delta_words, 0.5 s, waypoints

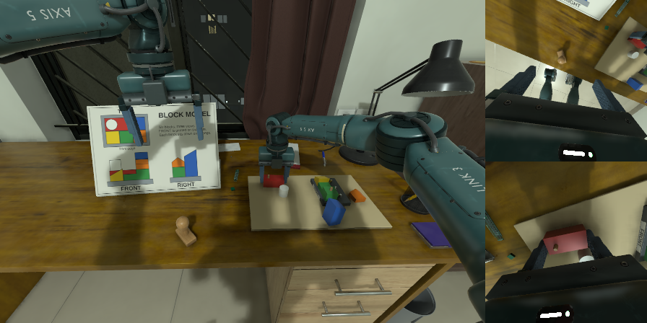R 109 425 524, 1 100 0, 100 -1 -6, 71. L -149 173 353, 0 100 0, 98 0 22, 110. Base. Camera 1209, 0 56 83, 100 0 0

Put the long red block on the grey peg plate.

R right 25 up 78 near 4 cw 11 close 10 B500500500
